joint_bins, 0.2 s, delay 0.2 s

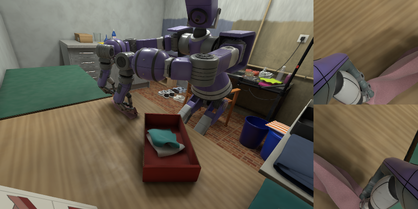R joints 107 43 -80 87 80 -87 40, 524 -185 64, -57 -1 -82, 82 7 -56, 0, tips 12 37 125, 18 50 125, 5 47 124, -12 47 122. L joints 112 19 -88 81 81 -85 62, 517 6 64, -56 -2 -83, -83 2 56, 0, tips 11 -44 122, 21 -44 123, 4 -55 128, -13 -47 122. Torso joints 377. Base. Camera 792 568 406, -55 -70 -46, -81 58 8

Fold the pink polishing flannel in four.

128 128 128 128 128 128 128 0 128 128 128 128 128 128 128 128 128 128 128 128 128 128 128 128 128 128 128 0 128 128 128 128 128 128 128 128 128 128 128 128 128 128 128 128
